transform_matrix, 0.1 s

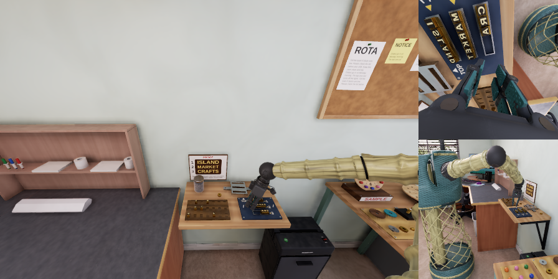R 624 -403 77, 6 25 -97, -74 67 13, 27. Base. Camera 140 -28 730, 88 -24 -41, -26 -96 0
matrix: -0.675 -0.735 0.060 0.624 -0.703 0.666 0.249 -0.403 -0.223 0.126 -0.967 0.077; gripper: 0.027
base: 0.000 0.000 0.000

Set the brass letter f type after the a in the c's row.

matrix: -0.883 -0.468 0.041 0.635 -0.455 0.874 0.171 -0.379 -0.116 0.132 -0.984 0.077
